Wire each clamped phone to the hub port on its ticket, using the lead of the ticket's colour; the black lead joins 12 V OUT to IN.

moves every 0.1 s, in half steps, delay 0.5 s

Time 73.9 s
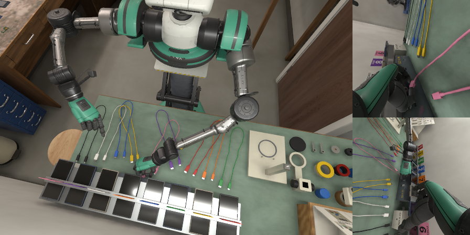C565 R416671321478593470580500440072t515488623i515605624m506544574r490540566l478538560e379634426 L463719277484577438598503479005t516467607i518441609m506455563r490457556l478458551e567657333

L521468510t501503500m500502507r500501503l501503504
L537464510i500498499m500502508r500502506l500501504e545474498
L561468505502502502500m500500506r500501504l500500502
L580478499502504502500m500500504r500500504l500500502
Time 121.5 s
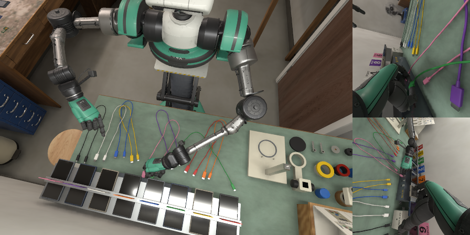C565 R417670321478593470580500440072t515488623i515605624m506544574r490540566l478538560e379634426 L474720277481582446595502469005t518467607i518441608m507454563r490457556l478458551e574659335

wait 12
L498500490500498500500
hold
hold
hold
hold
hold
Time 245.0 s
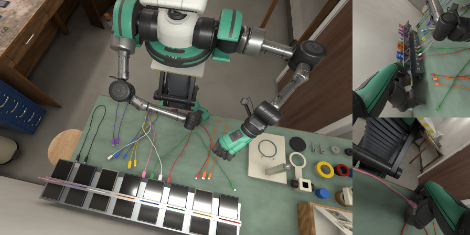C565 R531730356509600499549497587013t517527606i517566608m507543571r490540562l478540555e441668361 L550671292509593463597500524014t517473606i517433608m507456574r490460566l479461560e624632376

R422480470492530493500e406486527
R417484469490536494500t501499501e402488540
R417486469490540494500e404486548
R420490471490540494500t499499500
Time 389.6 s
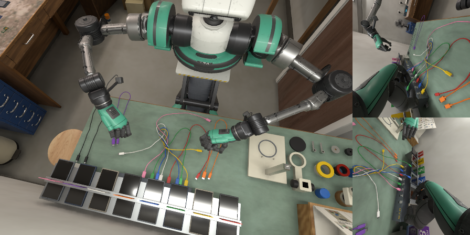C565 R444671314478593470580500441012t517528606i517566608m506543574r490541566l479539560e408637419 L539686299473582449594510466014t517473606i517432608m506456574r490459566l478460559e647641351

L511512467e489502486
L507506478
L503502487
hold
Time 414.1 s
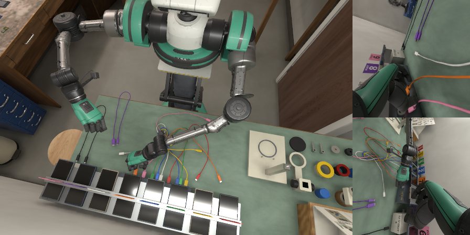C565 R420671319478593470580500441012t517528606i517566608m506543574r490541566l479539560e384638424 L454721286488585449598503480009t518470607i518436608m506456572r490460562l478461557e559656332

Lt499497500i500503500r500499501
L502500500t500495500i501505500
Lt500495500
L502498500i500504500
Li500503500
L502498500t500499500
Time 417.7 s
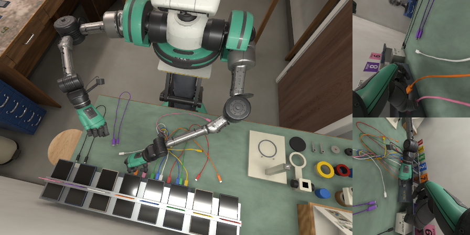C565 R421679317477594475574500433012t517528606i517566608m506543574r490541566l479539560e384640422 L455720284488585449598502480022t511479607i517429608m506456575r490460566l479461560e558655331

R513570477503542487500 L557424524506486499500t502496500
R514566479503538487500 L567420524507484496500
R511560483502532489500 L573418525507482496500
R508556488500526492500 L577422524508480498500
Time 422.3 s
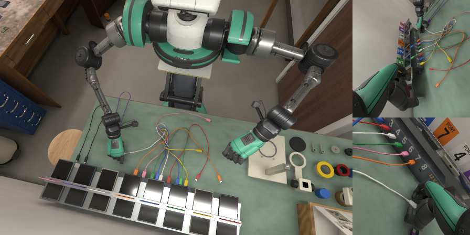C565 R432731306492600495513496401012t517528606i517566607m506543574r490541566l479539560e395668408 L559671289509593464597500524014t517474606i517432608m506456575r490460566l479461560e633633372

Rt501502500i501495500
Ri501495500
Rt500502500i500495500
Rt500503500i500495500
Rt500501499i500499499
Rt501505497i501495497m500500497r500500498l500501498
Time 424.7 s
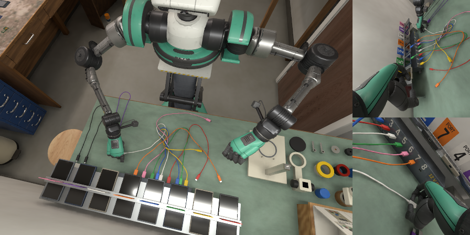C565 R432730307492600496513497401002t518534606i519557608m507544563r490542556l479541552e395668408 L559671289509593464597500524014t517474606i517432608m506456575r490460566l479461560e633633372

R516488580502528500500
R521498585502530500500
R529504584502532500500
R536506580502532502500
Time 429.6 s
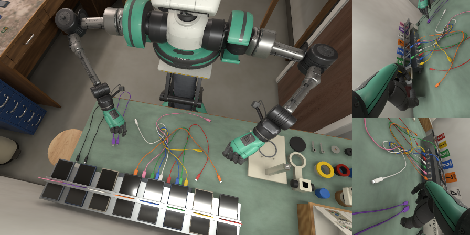C565 R426713333471592473578506438049t515503624i515590625m507544574r490540566l478539559e384638431 L559671289509593464597500524014t517474606i517432608m506456575r490460566l479461560e633633372

R469500482489456505500
R474508483490464502500
R481518488492472502500
R486524493494480501500
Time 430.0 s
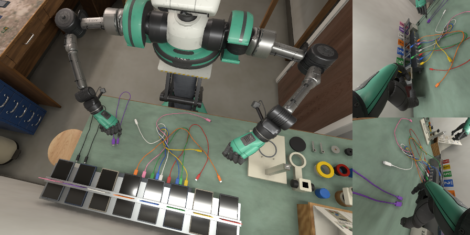C565 R419711328480587455596508474049t515503624i515590625m507544574r490540566l478539559e384638430 L559671289509593464597500524014t517474606i517432608m506456575r490460566l479461560e633633372

R491526496
R496522499
R500514500500500502500
hold
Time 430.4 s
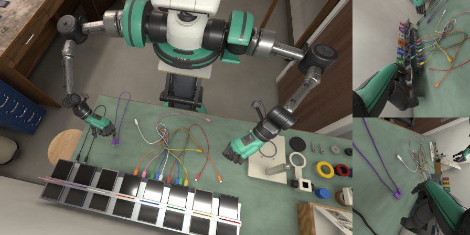C565 R413710324495583444599510505049t515503624i515590625m507544574r490540566l478539559e385644426 L559671289509593464597500524014t517474606i517432608m506456575r490460566l479461560e633633372

hold
hold
R497508523
R495520544500498498500
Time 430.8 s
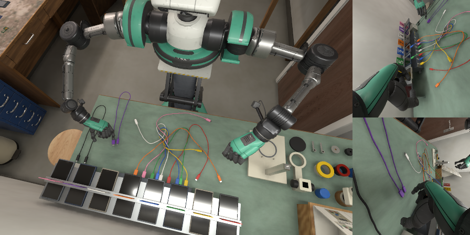C565 R411716322500581442598510514049t515503624i515590625m507544574r490540566l478539559e385648423 L559671289509593464597500524014t517474606i517432608m506456575r490460566l479461560e633633372

R495532542
R496538528
R497534513
R498526502
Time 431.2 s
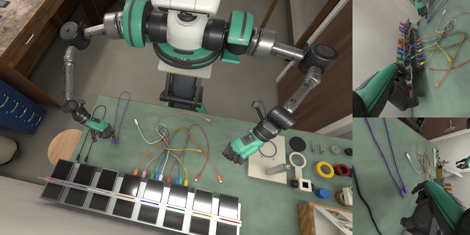C565 R411716322499582442598511514049t515503624i515590625m507544574r490540566l478539559e385649423 L559671289509593464597500524014t517474606i517432608m506456575r490460566l479461560e633633372

R500514500
R500504500
R497502497i501500501
R494502491
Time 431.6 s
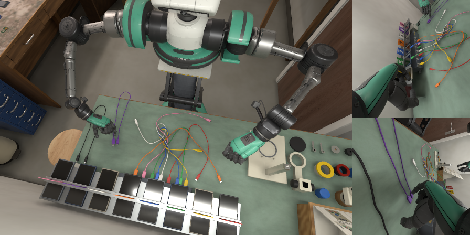C565 R410721329500581442598510515049t515503624i515590625m507544574r490540566l478539559e385645427 L559671289509593464597500524014t517474606i517432608m506456575r490460566l479461560e633633372

R493502485i502499501
R490504484
R490504482e501506487
R491504479i502497501
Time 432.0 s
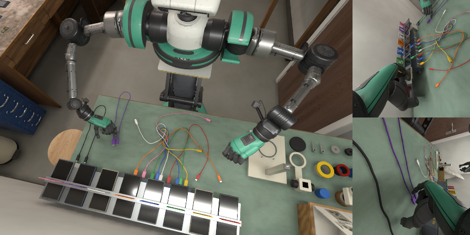C565 R410725330500581442598510515049t515503624i514590625m507544574r490540566l478539559e385647427 L559671289509593464597500524014t517474606i517432608m506456575r490460566l479461560e633633372

R489504478i502496501
R487504480i502495501
R484504483
R480504486
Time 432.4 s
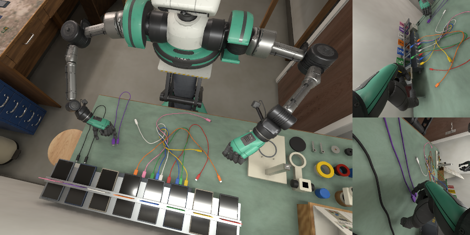C565 R409725328501581442598510515050t515503624i514592625m507544574r490540566l478539559e386649425 L559671289509593464597500524014t517474606i517432608m506456575r490460566l479461560e633633372

R484504491i502494500
R484504493
Ri502494500
hold
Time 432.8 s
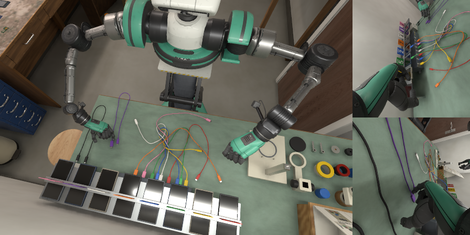C565 R407725324501581442598509515051t515503624i515593625m507544574r490540566l478539559e386651422 L559671289509593464597500524014t517474606i517432608m506456575r490460566l479461560e633633372

Ri502495501
hold
R498504498500502502500t500501499i501495496
R507504492502506498500t500505494i500491487
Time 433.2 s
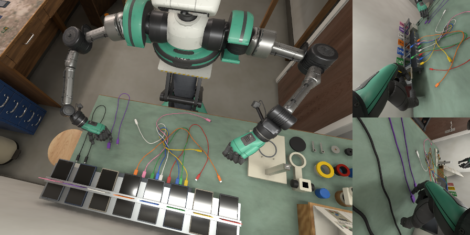C565 R404725322501581442598509515050t515503624i515591625m507544574r490540566l478539559e386653420 L559671289509593464597500524014t517474606i517432608m506456575r490460566l479461560e633633372

R520506487501510494500t501511486i501489483
R527502484500514490500t501511484i501492487
R527500484502514489500t500510488i501491494
R525498484502514489500t500511495i501491499
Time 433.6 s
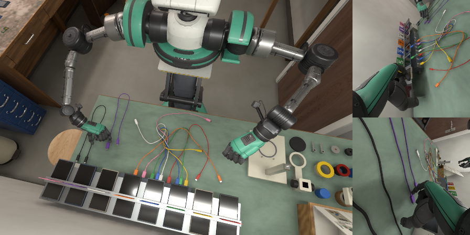C565 R403725322501581442598509515049t515503624i515590625m507544574r490540566l478539559e387653420 L559671289508593464597500524014t517474606i517432608m506456575r490460566l479461560e633633372

R525500484500512490500t501510498i501495500
R516500490t501503499i501496500
R505500497500502498500i500498500
Rt500499500
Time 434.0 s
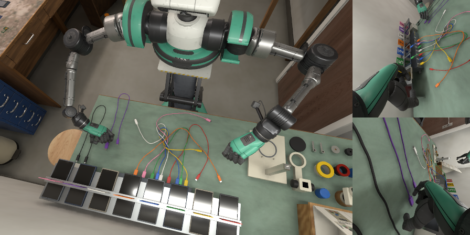C565 R407726320501582442600505508032t517514612i516577609m507544574r490540566l478539559e387654419 L559671289509593464597500524014t517474606i517432608m506456575r490460566l479461560e633633372

Rt500503500
Rt499501500i500498500
Rt500504499i501495498m500500498r500500498l501500499
Rt500501500i500499500m499500500r500499500l501500500
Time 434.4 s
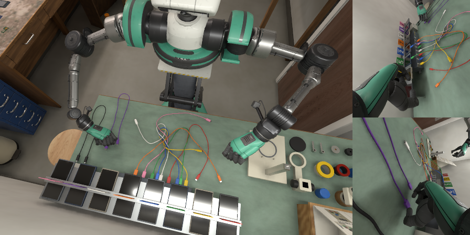C565 R412727317502582443600498500017t517525606i517569608m507544574r490540566l478539559e388656418 L559671289509593464597500524014t517474606i517432608m506456575r490460566l479461560e633633372

Ri500502500r500500501
R500504500m500500501r500500501
R500510500
R500518500
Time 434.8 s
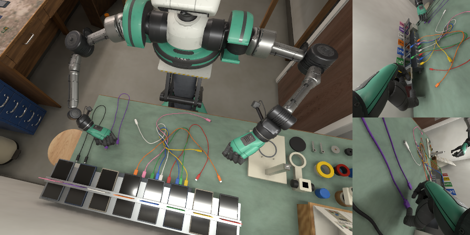C565 R412726317502582443600498500016t517525606i517567608m507544574r490540566l478539559e388656418 L559671289509593464597500524014t517474606i517432608m506456575r490460566l479461560e633633372

R500520502
R500518502
R500514500
R500514500t501500501
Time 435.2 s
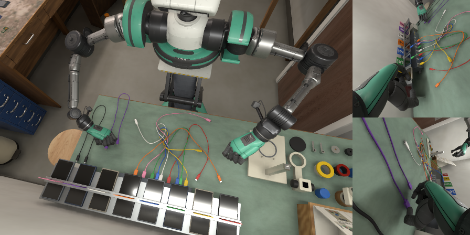C565 R411727317502582443600498500015t517526606i517567607m506544574r490540566l479539559e388656418 L559671289509593464597500524014t517474606i517432608m506456575r490460566l479461560e633633372

Ri500500501
Rt501502500i500498500
Rt502506499i501494499m500500497r500500497l500500498
Rt502510497i502490497
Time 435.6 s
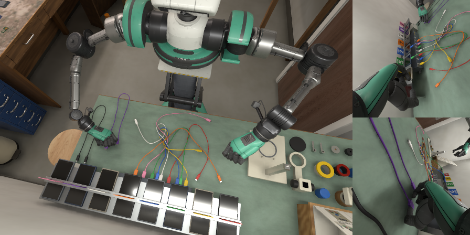C565 R411730317502582443600498500015t516526606i517568607m506544574r490540566l479539559e388658418 L559671289509593464597500524014t517474606i517432608m506456575r490460566l479461560e633633372

Rt502509498i501491498m500500497r500500497l500500497
R498512502t502504500i501496500m500500497r500500497
Rt502500502i500500502m500500497r500500497l501501498
Rt501498502i499502502m500500497r500500497l501501498
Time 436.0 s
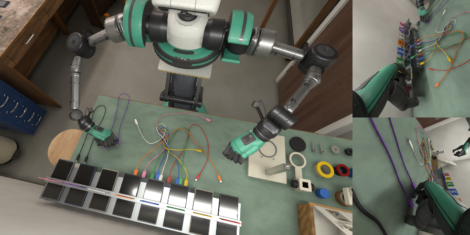C565 R411730317501582443600498500014t516527605i517568606m506544574r490540566l479539559e388658418 L559671289508593464597501524014t517474606i517432608m506456575r490460566l479461560e633633372

R498508502t502501500i500499501m500500497l500500498 L498500498
R499506504t502505498i501495499m500500497r500501498l500500498
Rt502507497i501493498m500500497r500501498l500500498
Rt502509497i502491497l500501498
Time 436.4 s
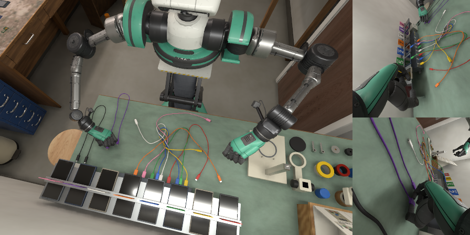C565 R412730316502582443600498500005t516533604i518562605m506544570r490540562l479539556e388658418 L559671289508593464597501524014t517474606i517432608m506456575r490460566l479461560e633633372

Ri502490497m500501498r499501498
Rt502509497l500501499
Rt502510496l500501499
Ri501490496r500501499
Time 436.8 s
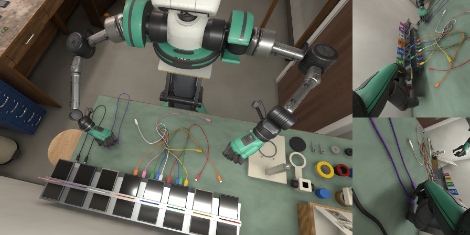C565 R411730317502582443600498500004t517534604i518562605m506544566r490541559l479540554e388658418 L559671289509593464597500524014t517474606i517432608m506456575r490460566l479461560e633633372

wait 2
R500498502
R502484500
R505464495
R514450491500502500500t500508496i501493497m500500499r500501499l500500499
R536454478502504502500t500504498i501496499
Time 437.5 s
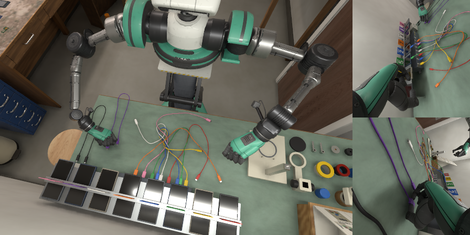C565 R412730317502582443600498500005t516534605i518561606m506545563r490542556l478542551e388658418 L559671289508593464597500524014t517474606i517432608m506456575r490460566l479461560e633633372

R557462463502504502500
R575474449502506500500e509512457
R584484443504508501500
R586488442504506501500t501506498i501495498
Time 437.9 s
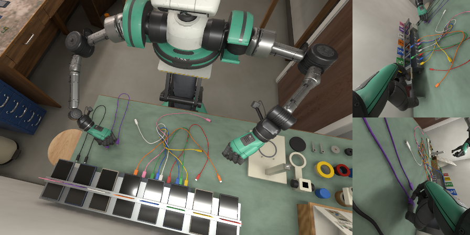C565 R412726317502582443600498500005t518533606i518561607m506545563r490542556l478542551e388656419 L559671289509593464597500524014t517474606i517432608m506456575r490460566l479461560e633633372

R581490447504506501500t501507497i501493497
R564498449t501508496i501492496
R546510451502504500500t501510496i501491496
R525520456502504500500t501511495i501490495
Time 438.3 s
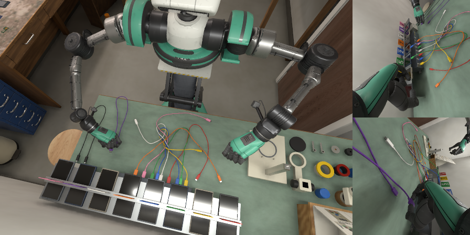C565 R423718309499583444600499496005t517533606i519561607m506545562r490543556l478542550e388656414 L559671289509593464597500524014t517474606i517432608m506456575r490460566l479461560e633633372

R510526463t501512494i502489494
R500522473t501510495i502491495
R498516482t501509496i502492496
R498508490t501505497i501495497
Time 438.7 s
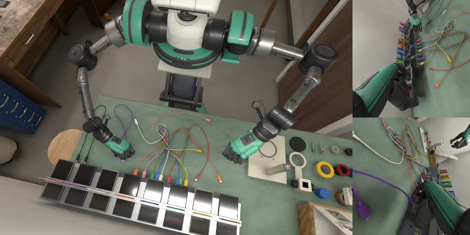C565 R440717298496585447600500492004t517534606i519561607m506545562r490543556l478542550e393662401 L559671289509593464597500524014t517474606i517432608m506456575r490460566l479461560e633633372

hold
hold
hold
hold
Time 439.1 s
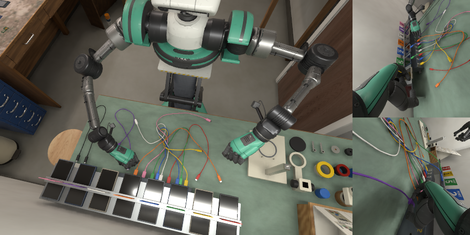C565 R443722289495585448600500491004t517534606i518561607m506545562r490543556l478542550e399666393 L559671289509593464597500524014t517474606i517432608m506456575r490460566l479461560e633633372

R500492498500498500500
R499486496500496498500
R499486494
R499492494
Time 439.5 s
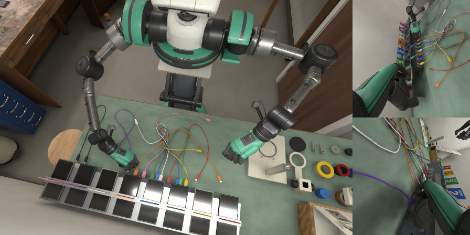C565 R443723288495585448600500491005t517533606i519560607m506545562r490543556l478542550e400666392 L559671289509593464597500524014t517474606i517432608m506456575r490460566l479461560e633633372

hold
hold
hold
hold
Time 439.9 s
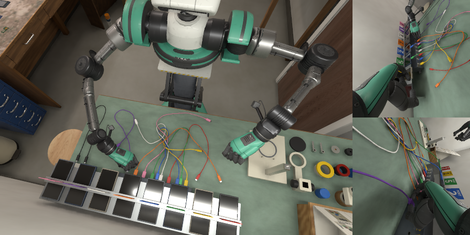C565 R443721288497585448600499492005t517533606i518560607m506545562r490543556l478542550e400666391 L559671289509593464597500524014t517474606i517432608m506456575r490460566l479461560e633633372

hold
R502498498502496500500
R502498498504496499500
R502498498504496499500
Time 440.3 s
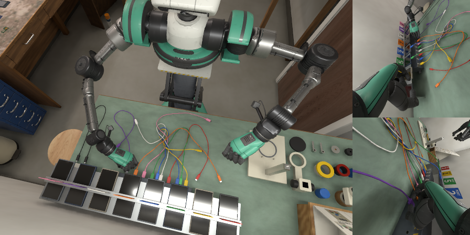C565 R443721287497585448600499492005t517533606i518560607m506545562r490543556l478542550e400666391 L559671289509593464597500524014t517474606i517432608m506456575r490460566l479461560e633633372

hold
R499500496
R499500494t500505498
R499500494
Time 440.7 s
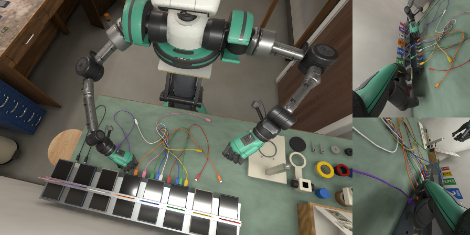C565 R443721287497585448600499494005t517533606i518560607m506545562r490543556l478542550e401666390 L559671289509593464597500524014t517474606i517432608m506456575r490460566l479461560e633633372

R499500494
R499498494
R499498494t500506498
Rt500507497i501493497
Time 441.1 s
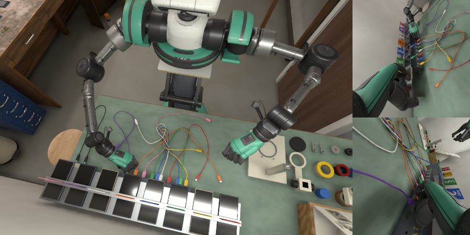C565 R443721286499586450600499495005t517533606i518560607m506545562r490543556l478542550e402666389 L559671289509593464597500524014t517474606i517432608m506456575r490460566l479461560e633633372

Rt500508497i501492497
Rt500510496i501491496
Rt500511495i502490495
Rt500512494i502489494
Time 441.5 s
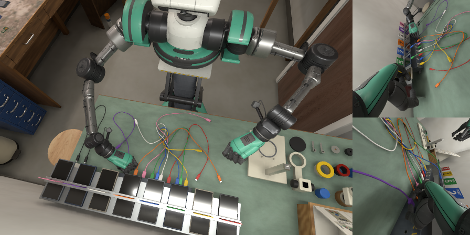C565 R443721285499586450600499495005t517533606i519560607m506545562r490543556l478542550e402666388 L559671289509593464597500524014t517474606i517432608m506456575r490460566l479461560e633633372

hold
hold
hold
hold
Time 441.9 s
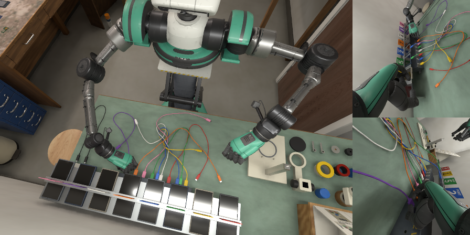C565 R443720285499586450600499495005t517533606i518560607m506545562r490543556l478542550e402666388 L559671289509593464597500524014t517474606i517432608m506456575r490460566l479461560e633633372

hold
R502500498500502500500t501517491i503485491m500500501l501500501
R502500498500504500500t502520488i504482488e496492499
R501500496500506500500t502521488
R503498495498506500500
R501498494m500500499
R500500492500502500500
